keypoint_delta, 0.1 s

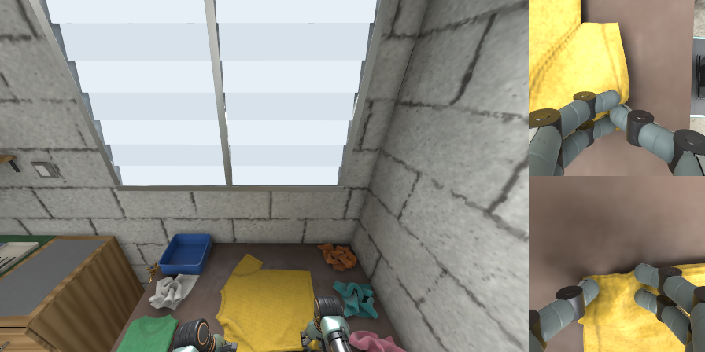R 186 860 283, -5 100 -3, -100 -5 0, 29, tips 0 -24 146, 12 22 147, -12 22 147. L -115 843 222, 37 93 -1, 0 -1 -100, 0, tips 0 3 141, 12 -6 145, -12 -7 145. Base. Head 0 28. Camera 880, 0 47 88, 100 0 0

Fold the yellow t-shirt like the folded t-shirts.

R503500500507500500493499500t500497500i500504500m500504500 L500500500t500479487i500520489m500521489 B500500500 E500501
